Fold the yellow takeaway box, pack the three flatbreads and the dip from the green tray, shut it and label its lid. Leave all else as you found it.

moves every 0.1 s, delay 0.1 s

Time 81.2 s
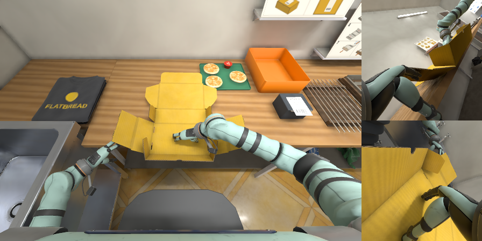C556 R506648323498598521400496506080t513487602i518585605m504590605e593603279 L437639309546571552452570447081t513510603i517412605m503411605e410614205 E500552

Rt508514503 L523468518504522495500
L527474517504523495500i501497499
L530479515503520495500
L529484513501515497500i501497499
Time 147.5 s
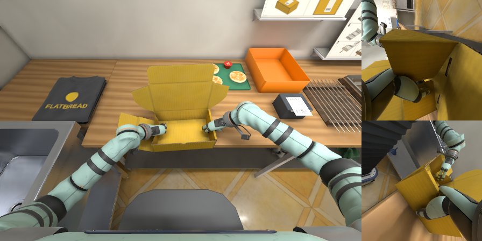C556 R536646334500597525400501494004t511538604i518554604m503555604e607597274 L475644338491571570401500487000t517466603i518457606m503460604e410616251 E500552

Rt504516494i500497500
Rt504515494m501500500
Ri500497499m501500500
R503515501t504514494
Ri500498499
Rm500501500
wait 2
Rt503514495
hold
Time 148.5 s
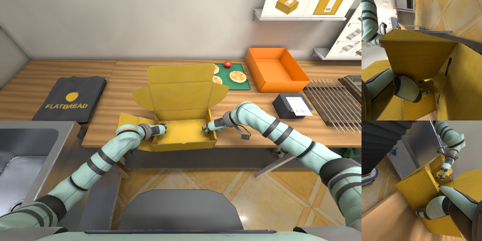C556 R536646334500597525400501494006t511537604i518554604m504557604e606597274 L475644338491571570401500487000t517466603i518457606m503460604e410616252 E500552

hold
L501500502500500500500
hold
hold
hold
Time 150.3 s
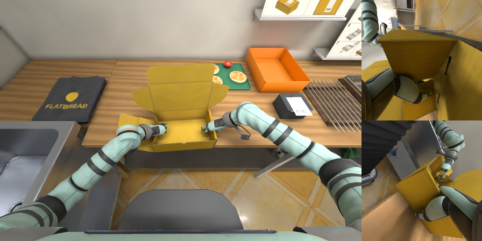C556 R536646334499597525400500493014t510532604i518558604m504560604e606597273 L475644338491571570401500487004t517471603i518453607m503456604e411616251 E500552

Rt502480499m500508501 Lt496518500i500481497m500484500
Rt502486500i500505501m500504501 Lt496526500i500480499m501482501
Rt501495500i500500501m500499500 Lt496530498i500482500m500480500
Ri500497500m500497500 Lt497531496i500484501m500480501
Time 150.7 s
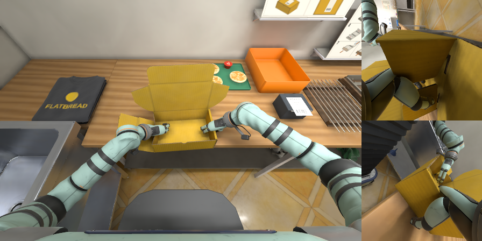C556 R536646334498597525400500493039t512516604i518567605m504567605e607597273 L475644338491571570401500487049t512495604i518432605m503436605e410616251 E500552

Ri500496500m500496500 Lt499529493i500483500m500479500
Ri500496500m500496501 Lt501523492i500485499m500481500
Rm500497500
Lt501507496i500495499
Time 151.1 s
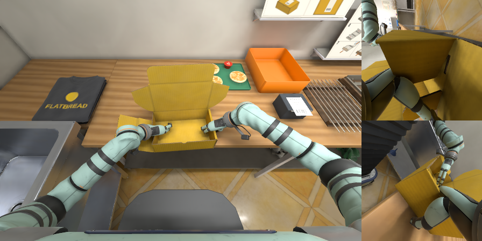C556 R536646334498597525400500493033t512517604i518563605m504563605e607597273 L475644338491570571401500488081t512521599i518413605m503412605e410616251 E500552

Lt501504498
Lt500500499
Lt500496502
Lt500495502
R505511501 Lt501493503
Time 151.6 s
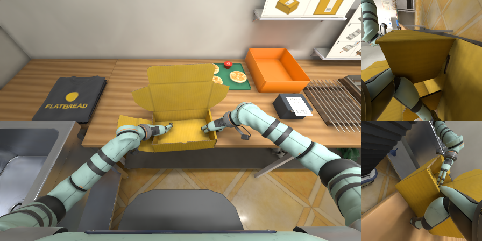C556 R536646334498597525400500493033t512517604i518562605m504562605e607597273 L475644338491570571401500488081t512521598i518411604m503410605e410616251 E500552

R506500500501499500500 Lt502493503
R506485500 L501503500t501492503
R503468500498500501500 Lt501491503
R500456498495501501500 Lt500492503
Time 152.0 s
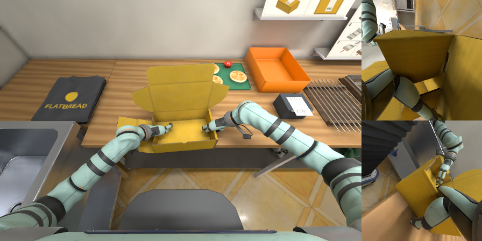C556 R537641333499597524400500493033t512517604i518562605m504562605e609593274 L475644337491570571401500488081t514513602i518411604m503410605e409616249 E500552

R494454496494501501500 Lt500493502
R486458496494501501500 Lt500495502
R473469498494500500500 L499498498t500496501
R462481499494500500500 L499493495
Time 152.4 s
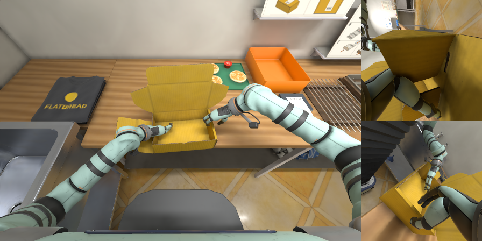C556 R532623332498599516400499495033t512516604i518562605m504562605e608584282 L475644337491570571401500488081t514506604i518411604m503410605e409616249 E500552

R455493501493500500500 L500485490t500499500
R454503501492500500500 L501476485t499503499
R461515500493500500500 L501468480500500499500t499506499
R471526501495500500500 L501463475498500499500t499506499
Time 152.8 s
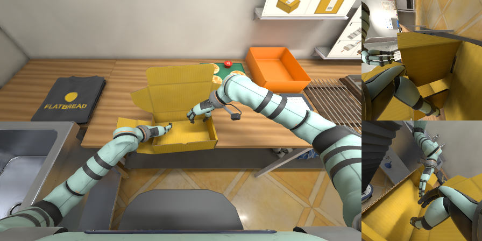C556 R514622332499600504400499495033t512517604i518562605m504562605e595585292 L475636332492569572401501488081t513505604i518411604m503410605e408616245 E500552

R484536500 L499465472492499498500e495498498
R494544499 L495470471485498496500e492495503
R499542500 L491478470478498493500e485490507
R501535500 L486487471473497491500
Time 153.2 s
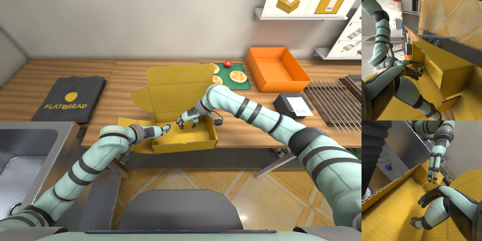C556 R507639332499600500400499494033t512517604i518562605m504562605e587594290 L474623320494580560401504486081t513510603i518411604m503410605e404613246 E500552

R501526499 L478496470474494488500
R500517499 L472503467477490485500
R500509498 L465510463483486481500e481493434
Rt500500501 L459516462489481479500e493493410
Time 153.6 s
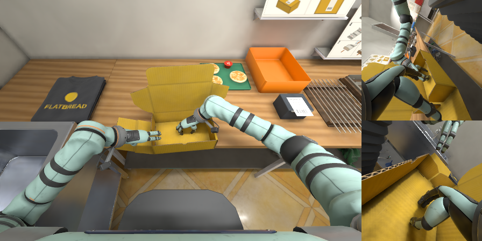C556 R507648333499600501400499494033t512515604i518561605m504562605e585597289 L465623305508595530406517471081t513510603i518411604m503410605e394608230 E500552

Rt501507500i500497500m500498500 L458521464493478480500e506489404
Rt502514498i500492499m500496499 L459524469496476481500e520485411
Rt502520496i500489498m500494499 L464528479501474485500e535490425
Rt502517497i500491498m500496499 L469531488505474489500e546497443
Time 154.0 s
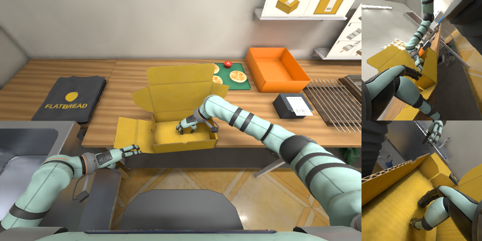C556 R507647333499600501400499495031t512516604i517560605m504560604e585597290 L448632291528592528429540441081t513510603i518411604m503410605e402603194 E500552

Rt501509499i500495499m500499500 L476536496509478489500e548505464
Rt500489503i501504501m500504501 L483539501512484489500e547513484
Rt499486503i501506501m500505501 L491527502509490494500e533511495
Rt499485502i501507502 L498509502
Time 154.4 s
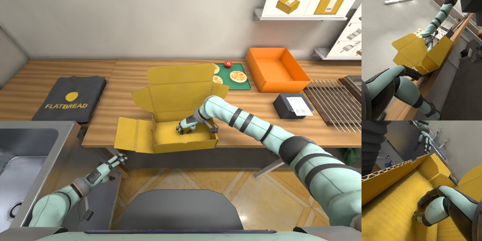C556 R507648333498600501400498495016t513529602i517558604m504558604e585597289 L439647290532581549456559432081t513510603i518411604m503410605e420607185 E500552

Rt499484502i501507502m499504501
Rt499483502 L500499501500500500500
Rt499484502i501507502m499503501
Rt499484502
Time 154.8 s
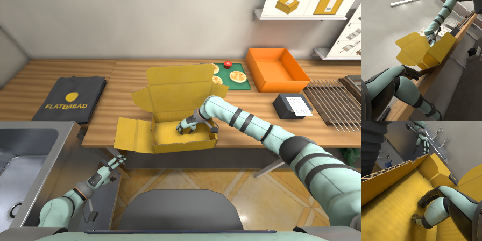C556 R507648333498600501400498495026t513522603i517559605m503562605e585597289 L438648290531580551457560432081t513510603i518411604m503410605e420607185 E500552

Rt499485502i502508502 L501500501
Rt499485501i502509501 L504508505500498500500
Rt499485501i502510501 L507516511501496499500
Rm501500500 L506514517501497499500
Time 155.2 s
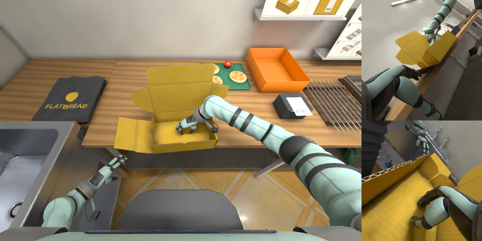C556 R507647333499600501400499495031t513518604i518560605m503563605e585597290 L439652292531579553460561432081t513510603i518411604m503410605e424610187 E500552

Rt499486501i501510501m501499500 L503506522501498499500
L501494522502499499500
Ri500509500 L501484521503500498500
L503474518504502497500
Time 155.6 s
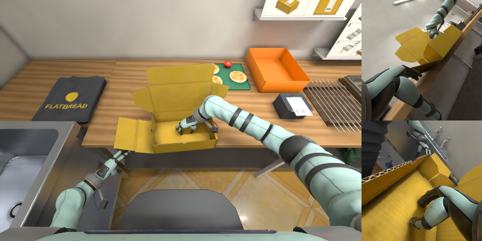C556 R507647333499600501400499495034t512516605i518563606m504563605e585597290 L440651301532577556462564433081t513510603i518411604m503410605e423614194 E500552

L506467515505504497500
Ri500504500 L507466514505509497500
Ri500501500 L507469514504514497500
L503474512503518498500
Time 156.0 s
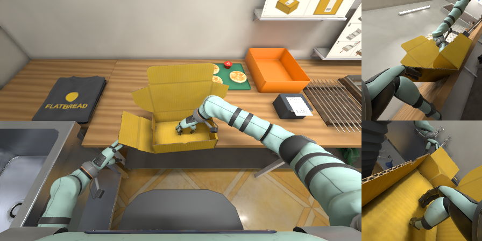C556 R507647333500600501400500495037t512515605i518568605m504562605e585596290 L442637308543571556457570443081t513510603i518411604m503410605e414613200 E500552

Rt500489501i499499501m499500500 L501479511502520499500i500499500
Ri499498501 L502482511501521499500
Rt500490501i499497500 L503482511500522500500
Rt501491500i499497500 L506481512499522501500
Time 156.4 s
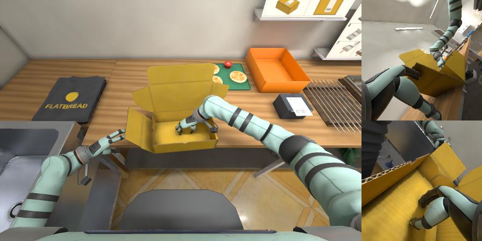C556 R507647333499600501400500494037t512514605i518566606m503562605e585596290 L443628311559570541442572461081t513510603i518412604m503410605e400610215 E500552

Rt501492500i500497499 L510481513499521501500
Ri500496499 L518484512499516501500
Rt501493500 L526488510499509500500i500498499
Ri500496500 L530492508500505500500
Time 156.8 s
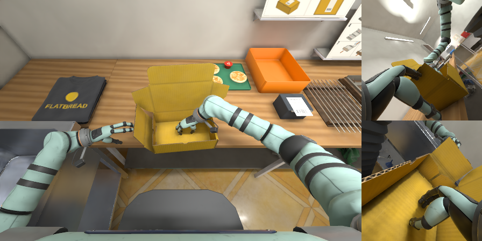C556 R507647333500600501400500495035t513514605i518563605m503562605e585596290 L451622315566571525434571474081t513510603i518412605m503410605e394608230 E500552

Rt500493500m501500500 L531494508500504500500
Rt500494500 L531498508500504500500
L529502507500503500500i500496499
L528507506500502501500i500495498
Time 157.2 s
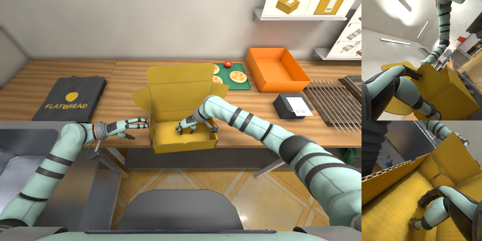C556 R507647333499600501400499495035t513514604i518563605m504562605e585597289 L463621319568571521433571479081t513510603i518413605m503410605e398610238 E500552

Rt500495501 L526512505500502501500
Ri500497500 L523518504500502502500
Rt500496501 L519523503499502503500i500501500
L515526503499504505500i500502501
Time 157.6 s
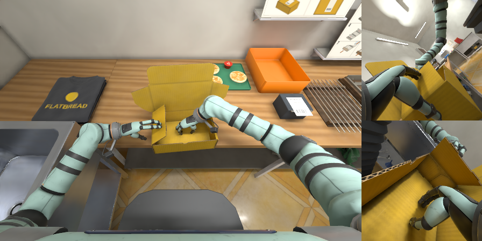C556 R507647333499600501400499495035t513515604i518563605m504562605e585597290 L473629321567572518431569481081t513510603i518409603m503408605e404614243 E500552

Rt500496501 L511526503498505507500m500503501
L506517502i500502501m501504501
Rt500497501 L502506501499501503500i500502501
L501500501500500502500i500502501
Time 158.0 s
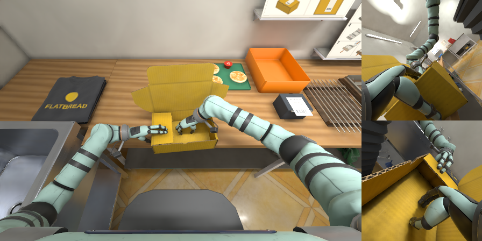C556 R507647333499600501400499495035t513515605i518563606m504562605e585596289 L475637321563576514426565483081t513510603i518410604m503410605e406614246 E500552

Ri500496499
Rt500497501
Rt500498501 Lt500498500
Ri500501500 L503501502500500504500t500496501i499500500m500501500
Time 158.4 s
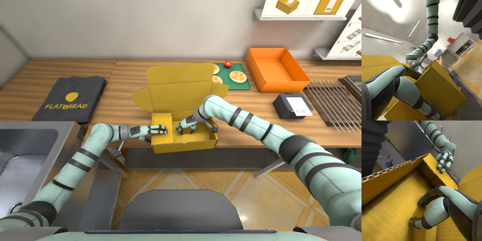C556 R507647333500600501400500495032t513516605i518559605m504562605e585596290 L475637321563577514425564483081t513510603i518411604m504410605e405614246 E500552

L506502503500499508500t500493501i499500500
Rt499497500i500503501m499500500 L508502504501499510500t500492501i500499500
L508501504501500511500m499500500
L506502504501500511500t500499500i501501500m500501500
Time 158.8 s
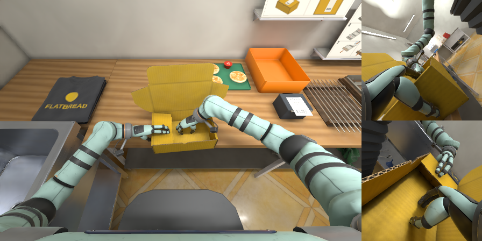C556 R507647333500600502400500495032t513516605i518561605m503562605e585596290 L477638323552584515417554483081t513504604i518411604m504410605e404613250 E500552

L504502504501500511500t499492502i500505502m500503501
L502502503501500511500
Ri500502500 L501502503501500510500t499490501m500503500
Ri500503500 L501501504501500510500m500502500
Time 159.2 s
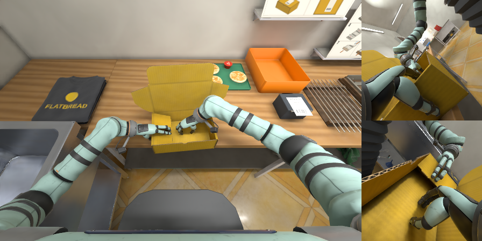C556 R507647333500600501400500495032t513516604i518561605m503562605e585596290 L477640324538591517410540483076t514502605i518414605m504413606e402610254 E500552

L501501504502500510500t498494500
Rm501500500 L501502503502500510500t498495500i499503501
L501502503502500511500t498495500i499504501m500502500
Ri500503501 L500502503502500509500t499496500m500503500
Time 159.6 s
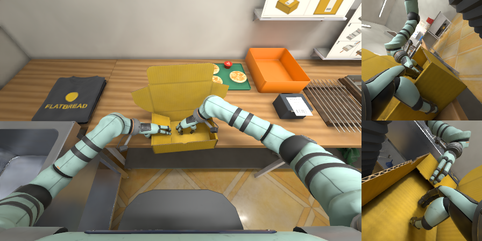C556 R507648333500600501400500495033t513516604i518561605m503562605e585596290 L477641325523595519405526484071t513498605i518414605m504414606e401608258 E500552

L499501504502501507500i500504501
Rt500497501 L498501504502501506500t500496500i500504501m500502500
Ri501503501 L498502503502500506500i500505501m500502500
L498502502503501506500t500496500m500502500
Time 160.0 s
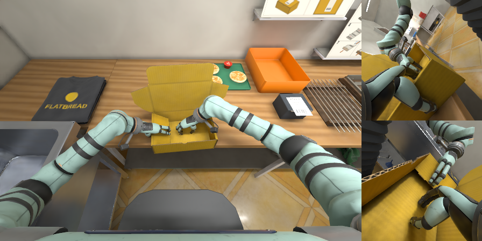C556 R507647333499600501400499495032t513517604i518562605m504562605e585596290 L475641326514596522403518486065t513494605i518416606m504417605e401607260 E500552

L498501503503501506500t500496500m500502500
L498501503502501506500i500505500m500502500
L498501503502501506500t500497500m500502500
L498501502502500505500t500497500i500506500m500503500
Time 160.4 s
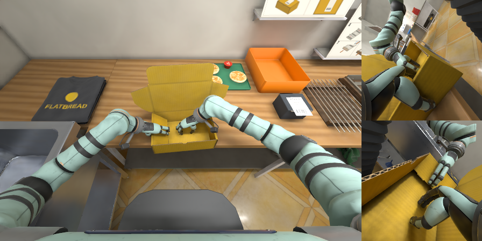C556 R507647333499600501400499495032t513517604i518562605m504562605e585596289 L474642327506596526401509488059t513491605i518419606m504419605e401606262 E500552

Rt499496501i500503501 Lm500503500
L499499500500500501500t500497500i499506501m500503500
Lt500497499i499506500m500503500
Ri500504500 Lt500497499m500503500
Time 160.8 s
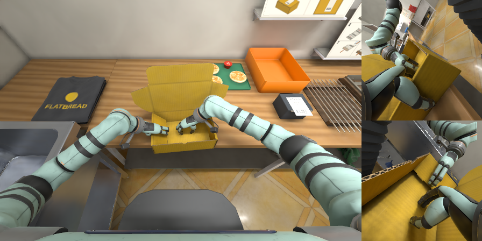C556 R507647333499600501400499495032t513517605i518561606m504562605e585596289 L474642327504596526401507488053t513488605i518421606m504422605e401606262 E500552

R500499500 Lt500497499i500506500m500503500
Lt500496500i500506500m500503500
Ri500501500 Li500506500m500503500
Rt500501500i500498500 Lt500495500i500506500m500503500
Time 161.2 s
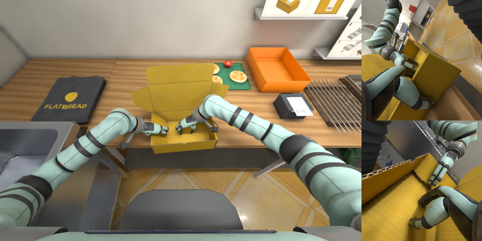C556 R507647332499600501400500495037t513514605i518565606m504562605e585596289 L474642327504596526401507488049t513486604i518424605m504425605e401606261 E500552

Lt500493499i500507500m500504499
Rt500502499 Lt501491499i500507500
Rt500502499i500499500 L501499499t501490498i500508500m500504499
R501502499t501503499i500499500 Lt501488498i500508500m500504500
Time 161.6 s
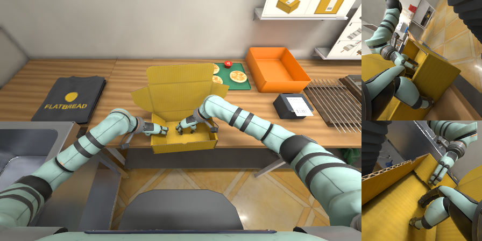C556 R507647332499600501400499494035t512515605i518563606m504562605e585596289 L474642327504596526401507488043t513484604i518428605m504429605e401606261 E500552

R501506498499501500500 L502498498500500499500t501488498i500509500m500504500
R501509498499502499500 L502498497t501486497i500509499m500504500
R501509498t501503500 L501499498500500502500t502484497i500509499m500504500
L500499499500500505500t503482496i500509499m500505500
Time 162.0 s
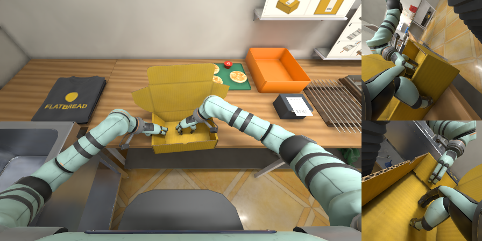C556 R507648333500600500400500496035t511514604i518562605m504562605e585596289 L474643327503596526401506488036t511482604i518433605m504433605e401606261 E500552

Rt502505500 L500499499500500506500t503481495i500509499m500505499
R502509498m499500500 L500499499500500505500t503481495i499509499m500505500
Rt503506500 L500498499t503480494i499510498m500505499
L500498499t503480494i499510498m500505499
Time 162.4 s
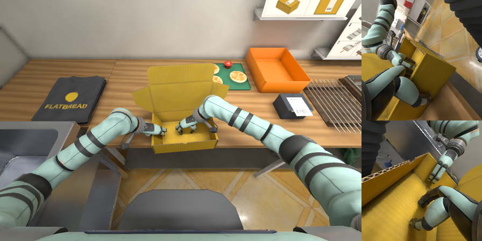C556 R507647333500600500400500496035t511514604i518562605m503562605e585596289 L472643327497596526401500488024t512476603i517439605m504439604e401605263 E500552

Rt503507500 L500498498t504480493i500510498m500505499
L500498498t504479493i500511498
Rt504507500m500500501 L499498499t504479492i500512497m500506499
Rt504507499 L499498499t504477492i500514497m500507499
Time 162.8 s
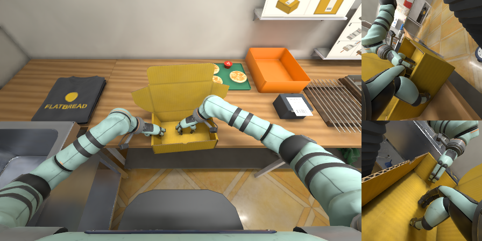C556 R507647333500600500400500496034t511515604i518562605m503562605e584596289 L471643327497596526401500488021t512473604i517439605m504440604e400605262 E500552

Rt504508499m501500500 Lt504477490i500515496m500508498
Lt504476490i500516496
Rt504507500i499500500 Lt504475489i499517495m500509497
Rt504507500 Lt504474488
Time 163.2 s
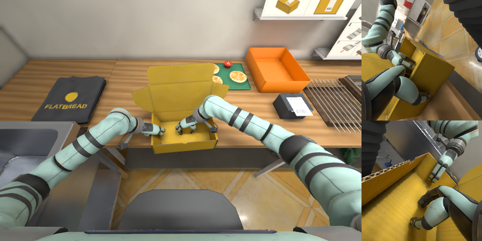C556 R507647333500600500400500496033t512516604i518562605m504562605e584596289 L471643327497596526401500488020t512473604i518440605m504441605e400605262 E500552

Lt505473487i499517495m500509497
hold
L499498499t505471486i500518494m500510497
L498498498
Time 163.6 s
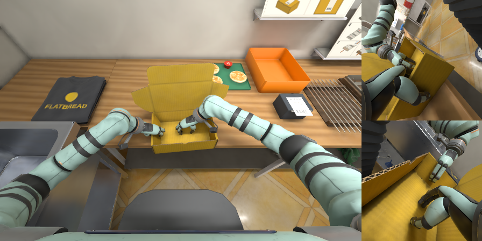C556 R507647333500600500400500496033t512517605i518563605m504562605e584596289 L471643327497596526401500488018t512472603i518441605m504441604e400605262 E500552

Lt505470485i499520493m500511496
Rt505507500i500499501m499501501
Lt506470484i499519494m500510497
Lt506471483
